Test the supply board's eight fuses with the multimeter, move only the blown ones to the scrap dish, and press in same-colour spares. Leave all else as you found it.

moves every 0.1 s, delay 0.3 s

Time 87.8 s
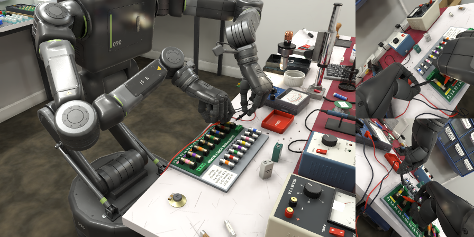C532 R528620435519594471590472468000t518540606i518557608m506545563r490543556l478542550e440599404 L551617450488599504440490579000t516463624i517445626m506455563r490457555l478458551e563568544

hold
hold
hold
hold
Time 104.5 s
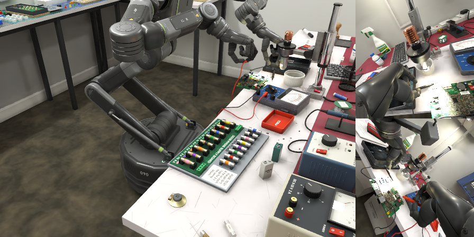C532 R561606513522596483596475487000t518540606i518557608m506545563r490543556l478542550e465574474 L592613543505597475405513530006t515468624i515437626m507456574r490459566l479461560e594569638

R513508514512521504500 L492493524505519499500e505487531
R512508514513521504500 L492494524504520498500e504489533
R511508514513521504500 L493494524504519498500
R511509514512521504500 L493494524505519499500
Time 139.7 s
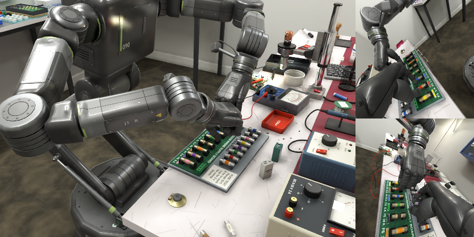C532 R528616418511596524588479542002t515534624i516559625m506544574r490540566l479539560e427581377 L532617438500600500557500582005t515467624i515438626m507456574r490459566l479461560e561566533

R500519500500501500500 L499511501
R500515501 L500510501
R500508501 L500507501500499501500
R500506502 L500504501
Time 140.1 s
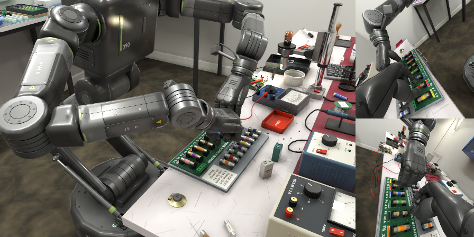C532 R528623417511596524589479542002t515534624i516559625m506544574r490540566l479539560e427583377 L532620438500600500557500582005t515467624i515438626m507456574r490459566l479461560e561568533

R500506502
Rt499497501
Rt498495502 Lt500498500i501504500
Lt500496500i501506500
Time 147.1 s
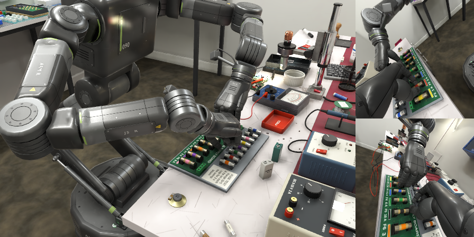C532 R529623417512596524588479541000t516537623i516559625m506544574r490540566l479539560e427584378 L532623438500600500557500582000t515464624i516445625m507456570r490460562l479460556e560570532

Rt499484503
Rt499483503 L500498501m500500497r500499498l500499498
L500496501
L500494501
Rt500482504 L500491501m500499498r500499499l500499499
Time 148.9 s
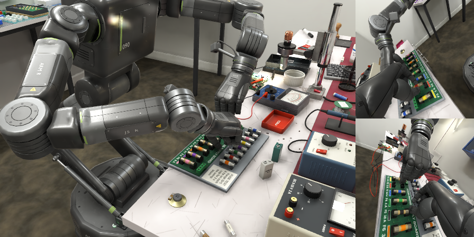C532 R529623417512596524588478541001t515536624i516559625m506544574r490540566l479539560e427584378 L532617438500600500557500582000t514463624i516445625m507455563r490457556l478458551e561567533

R501480494495491501500 L516477507500485500500t503491497i499511496e504481515
R504481490492485501500t502495500 L522481510500478500500t503492498i500509497e505482520
R508488486490481502500t501510499 L528488512499473500500i501508497e504485523
R510497484488478503500t500515498 L531496512500471500500t502493498
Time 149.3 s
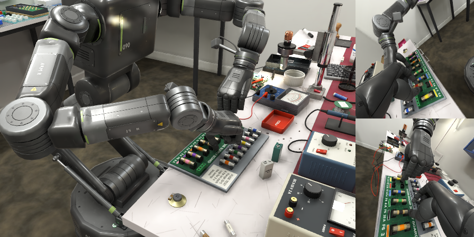C532 R529621417510597523588480544013t513523626i516559625m506544574r490540566l479539560e428583377 L534613438500600500552500585000t515464624i517444626m507455562r490457556l478458551e561564534

R510498482487477502500t500514498 L533497512500471500500t501493498i501507497m500500501
R508500484489479502500 L531499513500470500500t501494498i501507498r500500501
R506499488492484501500 L531498512499470500500m500500502l501500501
R503499494495490501500 L531499512500470500500i501507498
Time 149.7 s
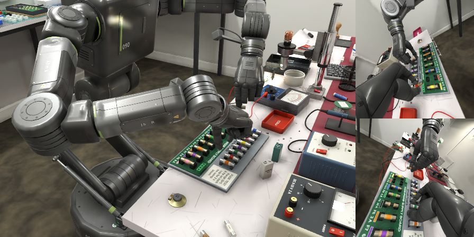C532 R531617410503599510572491569008t515528625i516559625m506544574r490540566l479539560e440580378 L546608443500600500515500599000t516465624i516444626m507455562r490457556l478458551e563557544

R500499498t500501500 L531500512500470500500r500500501e500494507
L531502512500470500500m500500501l500501501
L531504512500470500500t500494499i501506498
L531508512500470500500
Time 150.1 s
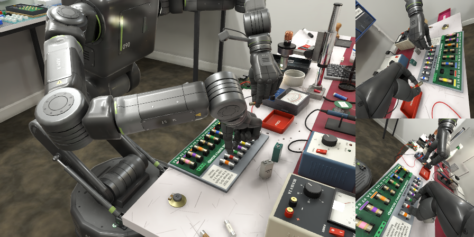C532 R534617405500600501557499582003t515533624i516559625m506544574r490540566l479539560e446579379 L557608447500600500480500598000t516465624i516444626m507455564r490457557l479458552e563556549

L531511512500471500500r500500501
L527512510500475500500m500501501
L520510508500480499500e500503494
L511506505500488499500
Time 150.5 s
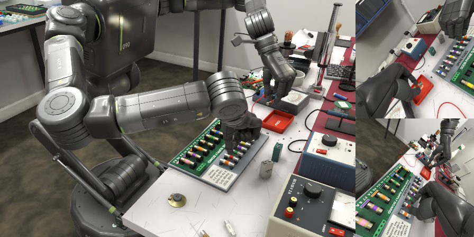C532 R533617405500600501557500582002t515534624i516559625m506544574r490540566l479539560e446579379 L570609451500600500442500581001t516465625i516444626m507455565r490458558l478459553e563555551

hold
hold
hold
hold
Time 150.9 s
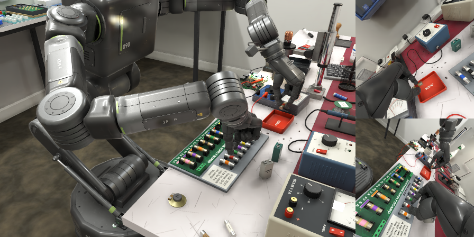C532 R533617405500600501557500582002t515534624i516559625m506544574r490540566l479539560e446579379 L579614454500600499421500561000t515465625i516443626m507456566r490458559l478459553e563557549

hold
L499500500
hold
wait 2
R500502501499500500500 L499504501
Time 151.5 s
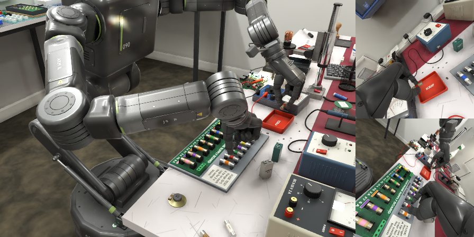C532 R533617405500600501557500582002t515534624i516559625m506544574r490540566l479539560e446579379 L579614454500600500421500561000t515465625i516443626m507456566r490458559l478459553e563557549

R500506501 L498510501500499500500
R500511501 L498519501
R501513501 L498522501
R501512501500501500500 L498522501501500500500
R500508502 L499515501
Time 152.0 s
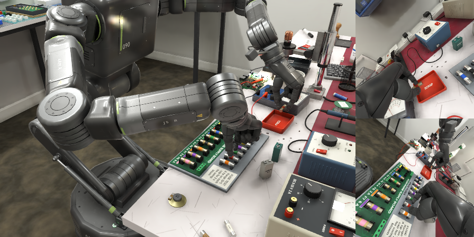C532 R534619405500600500557500582002t515534624i516559625m506544574r490540566l479539560e447579379 L579617454500600500420500560000t515465625i516443626m507456566r490458559l478459553e563558549

R499503501 L499508501
R499501501
hold
Ri500499500 Lt500496499i501505499
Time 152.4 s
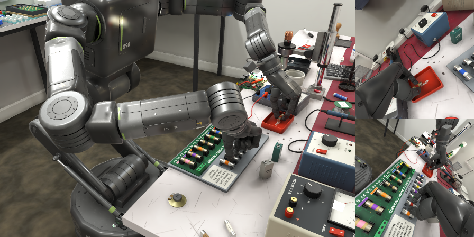C532 R534623405500600500558500582002t515534624i516558625m506544574r490540566l479539560e446581380 L579625454500600501420500560000t515465625i516443626m507456566r490458559l478459553e563562548

Ri500497500 Lt500499500i500502500
Lt500501500i500499500
Rt500502500i500499500 Lt500501500i500498500
Rt501506498i501497498m500500498r500500498l500501498 Lt501502500i500497500
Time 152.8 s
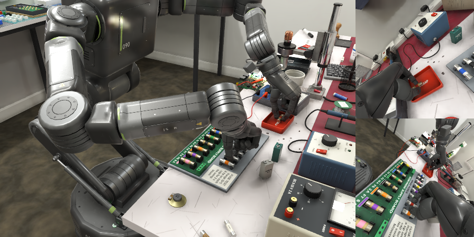C532 R534623405500600500558500582001t515534624i516558625m506544574r490540566l479539560e446582380 L579625454500600500420500560000t515465625i516443626m507456566r490458559l478459553e563563548

Rm500500497r500500497l501500497 Lt500502500i499497500
Rt500506499i500495499m500500497l501500497 Lt500504500i499495500
Ri500495499m500500497r500500497l501500498 Lt500504500i499495500
Rt500505499m500500497r500500497l500500498 Lt500504500i499495500
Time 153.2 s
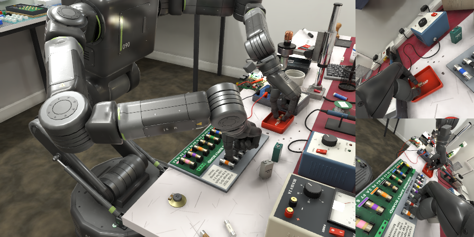C532 R534623405500600500558500582000t515535624i516557625m506544573r490540565l479539558e446582380 L579625454500600500420500560003t515467625i516442626m507456566r490458559l478459553e563563548

Rm500500497 Lt500503500
Rm500500497r500501498l500501498 L500499501t500503500
R500497501 L500494501
R500493502 L500488501t500500499m499500508r500502507l501502507e501491500
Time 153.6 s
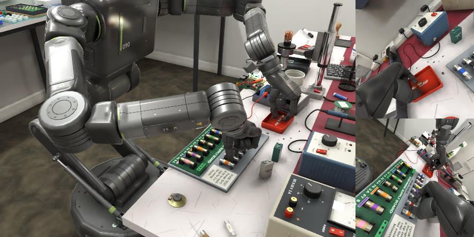C532 R534623405500600500558500582000t515536624i516557625m507544569r490540561l479539555e446582380 L579625454500600500420500560008t515470625i515438625m507456566r490458559l478459553e563563548

R499488507 L499479500t500493499i500504499m499500507r500502506l501501506
R498484514e501492498 L499474500t500492499i501506499m500500503r500501502l500500502
R498483526 L499476501t500501500i500501500m500500502r500500502l500500502
R498486537 L499482501t500498499i500503499m500500501r500500501l500500501
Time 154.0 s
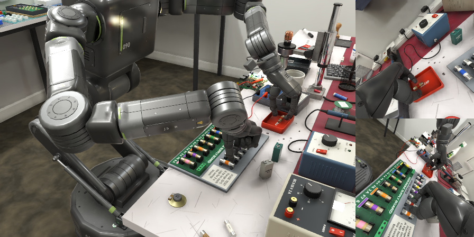C532 R534622405499600500558500582000t515536624i516557625m507544567r490541560l479540554e447581380 L579622454500600501420500560010t515471624i515436625m506457570r490459562l479461557e563562548

R498493547 L500491501t500502501i500497501m500500502r500500502
R498497552 Lr500500501
R498501549 L500499501
R497503543
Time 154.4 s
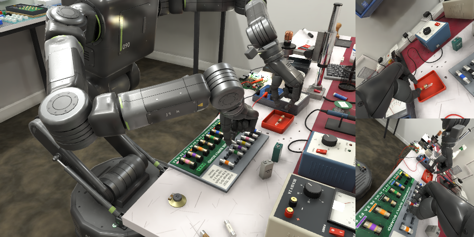C532 R533617416500600500558501582000t515536624i516557625m507544567r490541560l479540554e447579379 L578614454500600500420500560003t515467623i516441625m506457573r490460565l478461559e563557548

R498504532
R498504521
R499503510
hold
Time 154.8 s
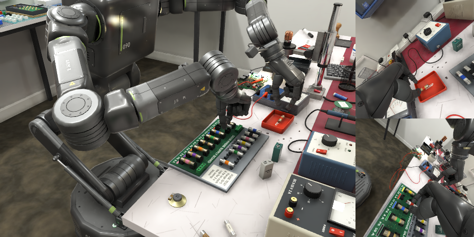C532 R533618436499600499558501582000t515536624i516557625m507544567r490541560l479540554e453582382 L579614454500600500420500560006t515468625i516438626m507457574r490460566l478461559e563557548

hold
hold
R499501500
R499503500
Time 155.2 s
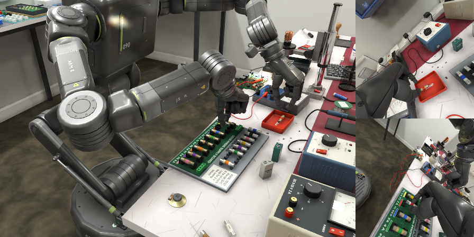C532 R533619438500600500558500582000t515536624i516557625m507544567r490541560l479540554e454583383 L579614454500600500420500560006t515468625i516438626m507457574r490460566l478461559e563557548

R499505500500500499500
R499506500
R499505500
R499504500500499500500
R499502500
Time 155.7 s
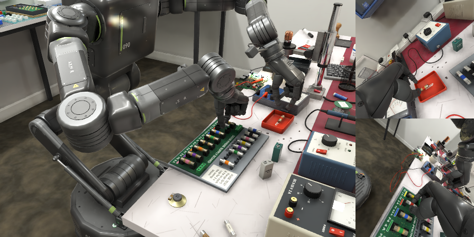C532 R533620438500600500558500582000t515536624i516557625m507544567r490541560l479540554e453583383 L579614454500600500420500560006t515468625i516438626m507457574r490460566l478461559e563557548

hold
hold
R499503500t501512496i502490496
R499504501t502520492i503482492m500500499r500501499
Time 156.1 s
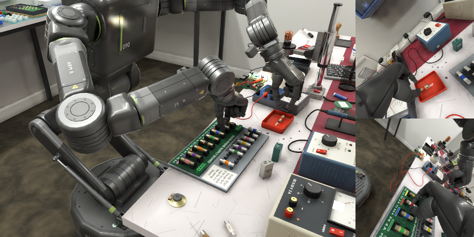C532 R533622438500600500557500582000t515536624i516557625m507544567r490541560l479540554e452584383 L579614454500600500420500560006t515468625i516438626m507457574r490460566l478461559e563557548

R499506501t503525490i504478490m500500498r500501498l500501498
R499508501m500500497
R499511501r499501498
R499512501m500501498r499501498l500501499e499502500
R498511501
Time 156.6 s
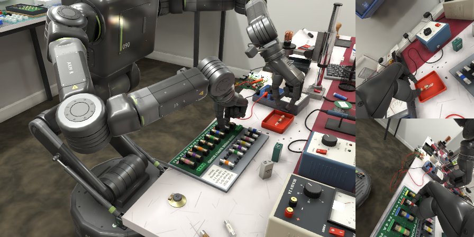C532 R533622438501600500557499582000t515536624i516556625m507544566r490542559l479541553e452584383 L579614454500600500420500560006t515468625i516438626m507457574r490460566l478461559e563557548

R498511501
R498511501
hold
hold
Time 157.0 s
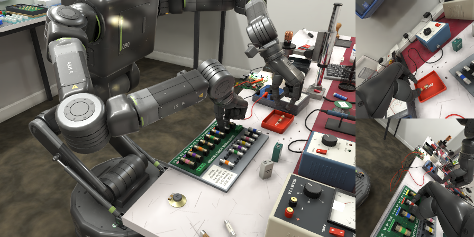C532 R533624438501600500557499582000t516536624i517555624m507545563r490543557l478542551e452584383 L578614454500600501420500560006t515468625i516438626m507457574r490460566l478461559e563557548

R498506500t501520492i502483493l500500499
R498502501t501516494i501487495m500500499
R498498501t501513496i502490497
R499495501t501511497i502491497
R499494500t500509497i501493497
Rt500508497i500493497
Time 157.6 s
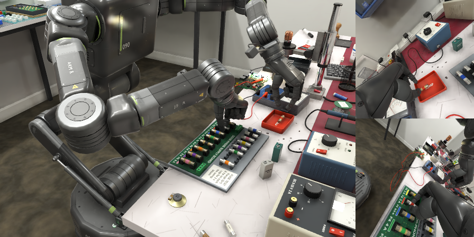C532 R533623438501600500557500582000t515536624i516555625m507545563r490543556l478542551e452584383 L579614454500600501420500560006t515468625i516438626m507457574r490460566l478461559e563557548

Rt500508498i500494498m500500501
R499497501t500507498i501494498l501500501
Rl501499501
Ri501494498m500499501r500500501
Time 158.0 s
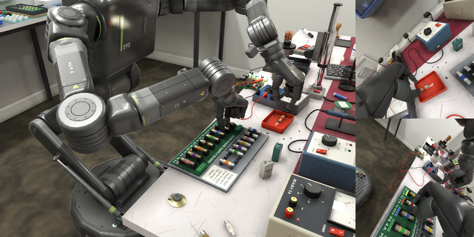C532 R533622438500600500557500582000t515536624i516556625m507545562r490543556l478542551e453584382 L579614454500600500420500560006t515468625i516438626m507457574r490460566l478461559e563557548

Rm500499502l501499501
Rt500503499i500497499m500500501
Rt500501500i499500500m500501499r500500499l500501500
Rt500499500i500501500
Rt500498500i500502500
Rt500498500i500502500
Rt500497500m500499501r500500501l500499501
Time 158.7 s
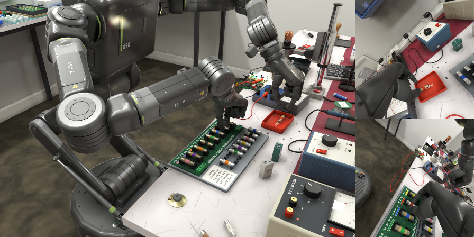C532 R532622438500600500557500582001t515535625i516557625m507545564r490543557l478542552e452584382 L579614454500600500420500560006t515468625i516438626m507457574r490460566l478461559e563557548

Rt500498500i499502500m500498504r500499504l501498503
Rt500499500m500497505l500499502
R499496500i499502500m499499507r500497504l501499505 L495497498499503501500t500497499i500504499
R498490500i500501500r500498504l500500503 L487494494497508501500t501491498i501509498m500500499r500500499l501500499
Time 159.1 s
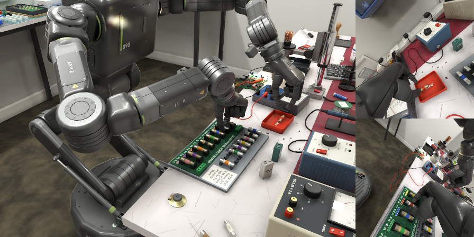C532 R533622438500600500557500582004t515532625i516559625m507545564r490542557l478541552e453584382 L579614454500600501420500560006t515468625i516438626m507457574r490460566l478461559e563557548

R495485494m500500503l500500503 L477491488495516501500t500496499i500503499m499500500r500501500l501500500
R489484486m500500502r500500502l500500502 L467490482494523501500t501492498i501507498m500500498r500500498l500500499
R481489474m500500502r500500502 L461491478493528502500t499504501i499496501m500500501r500500501l500500501e500502499
R473496463 L459494477492529503500e500503497
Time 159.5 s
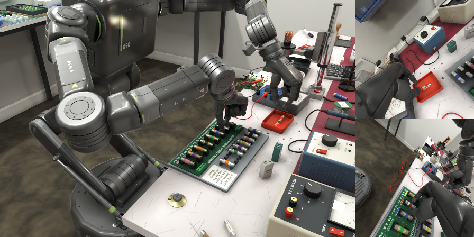C532 R532619437500600500557500582005t515532625i516561625m506543571r490540563l478540557e452582382 L574612452499600497427501569000t516462623i516444624m506457573r490460565l479461559e563557549

R472501460m500501502r500501502l501500501 L458496476492529503500
R477502467 L458500477492529503500
R485501480l500499501 L459504477491529502500
R493500491l500499501 L461511478491529503500
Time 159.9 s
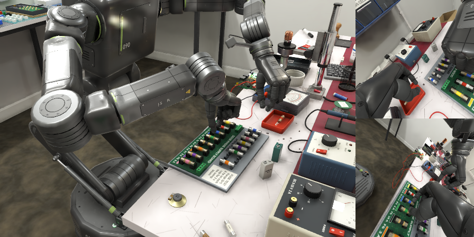C532 R524617426500600500557500582005t515532625i516561625m506543573r490540565l478540558e443580379 L560610443494599490454506589001t515465624i516441625m506457574r490460566l479461559e563557549

L464513480492526502500
L472513484494521502500
L481509490496513501500
L491504496498506501500
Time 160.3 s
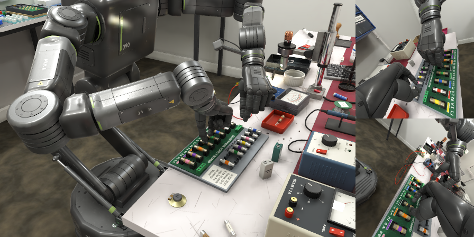C532 R519617419501600500557500582005t515532625i516561625m506544574r490540566l478539560e434579377 L544613434485597483492516598003t515466624i516441625m506456574r490460566l479461560e563563544

L497500500499502500500
hold
hold
hold
